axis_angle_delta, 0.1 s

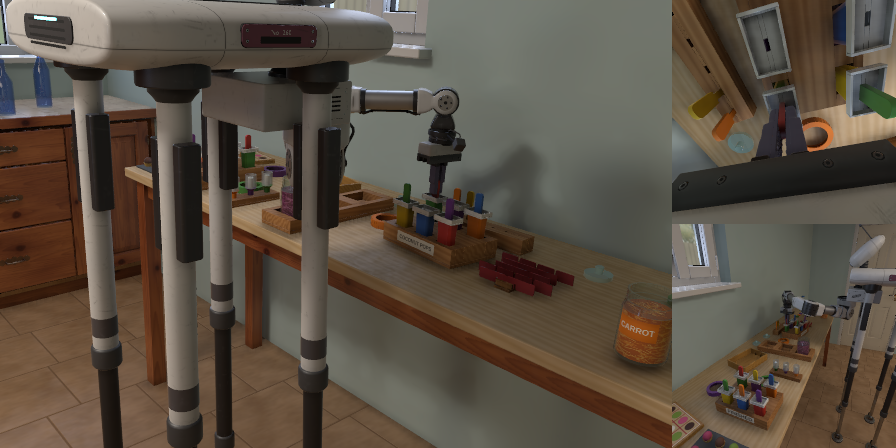R 683 38 992, -1 1 -100, -99 13 1, 6. Base. Camera -589 -966 1407, 65 70 -31, 74 -67 4

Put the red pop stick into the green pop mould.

position: 0.0 0.0 -0.1; rotation: 0.54 -0.73 0.41 0.1; gripper: 2.2
base: 0.0 0.0 0.0
